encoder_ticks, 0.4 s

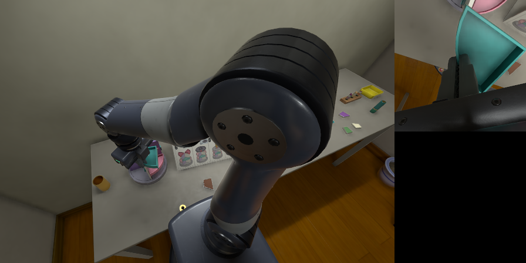R joints -36 11 106 0 63 -2, 326 189 258, 1 0 -100, 61 -79 1, 2. Torso joints 521. Base. Camera 10 124 760, 57 -24 -78, -39 -92 0
1643,2169,3253,2043,2767,2025,2,521,0,0,2048

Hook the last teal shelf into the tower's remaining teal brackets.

1565,2298,3149,2045,2742,2008,0,521,0,0,2048
